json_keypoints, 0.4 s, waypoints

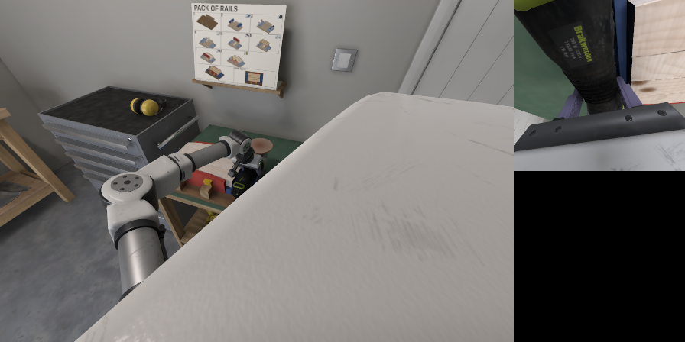R 639 -563 87, 11 -41 -91, 96 27 -1, 59. Base. Head -52 42. Camera 222 -66 666, 46 -58 -67, -79 -62 0
{"arm": {"points": [625.8, -514.3, 195.4, 601.2, -573.9, 86.8, 677.0, -552.2, 86.4]}, "base": [0.0, 0.0, 0.000], "head": [-0.907, 0.733]}

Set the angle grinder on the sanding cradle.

{"arm": {"points": [624.6, -511.5, 200.1, 605.6, -570.4, 91.6, 671.7, -551.3, 91.5]}, "base": [0.0, -0.1, 0.001], "head": [-0.902, 0.734]}
